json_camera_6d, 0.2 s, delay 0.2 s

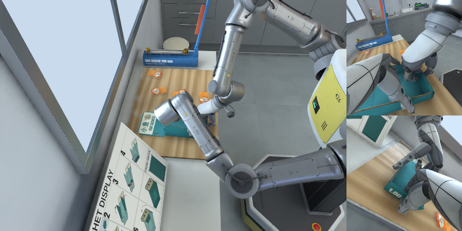R 144 47 1134, 11 65 75, -99 -1 16, 2, tips 17 36 121, 19 62 120, 7 47 77, -11 44 69. L 87 33 1113, 42 62 66, -9 75 -65, 85, tips 9 11 133, 17 -132 125, 7 -47 81, -11 -43 71. Base. Camera 932, -3 -65 -76
{"right": {"position": [0.144, 0.047, 1.134], "rotation": [-0.115, 0.760, -0.640, -0.987, -0.015, 0.160], "gripper": 0.002, "thumb": [0.017, 0.036, 0.121], "index": [0.019, 0.062, 0.120], "middle": [0.007, 0.047, 0.077], "ring": [-0.011, 0.044, 0.069]}, "left": {"position": [0.087, 0.033, 1.113], "rotation": [0.905, -0.212, -0.369, -0.089, 0.753, -0.652], "gripper": 0.085, "thumb": [0.009, 0.011, 0.133], "index": [0.017, -0.132, 0.125], "middle": [0.007, -0.047, 0.081], "ring": [-0.011, -0.043, 0.071]}, "base": [0.000, 0.000, 0.000]}

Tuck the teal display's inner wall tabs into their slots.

{"right": {"position": [0.148, 0.047, 1.133], "rotation": [-0.115, 0.760, -0.639, -0.989, -0.025, 0.149], "gripper": 0.000, "thumb": [0.020, 0.060, 0.112], "index": [0.023, 0.046, 0.113], "middle": [0.007, 0.048, 0.072], "ring": [-0.011, 0.044, 0.064]}, "left": {"position": [0.087, 0.033, 1.113], "rotation": [0.905, -0.212, -0.369, -0.089, 0.753, -0.652], "gripper": 0.082, "thumb": [0.009, 0.011, 0.133], "index": [0.018, -0.127, 0.127], "middle": [0.007, -0.047, 0.081], "ring": [-0.011, -0.043, 0.072]}, "base": [0.000, 0.000, 0.000]}
